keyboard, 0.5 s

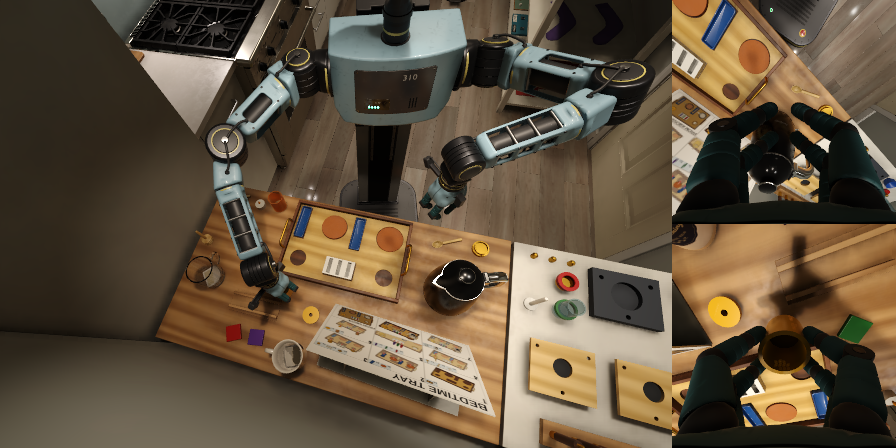R -250 927 191, 0 100 0, -85 0 52, 36, tips 19 -25 131, 19 27 131, -19 26 131, -19 -25 131. L 203 755 359, 0 100 0, 88 0 48, 13, tips 19 15 131, 19 -14 131, -19 -14 131, -19 14 131. Base. Camera 1035, -8 92 39, 100 9 0

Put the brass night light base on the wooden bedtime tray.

R> a2 f2 s2 x15 L> a2 f1 s3 B -17 6 1.4
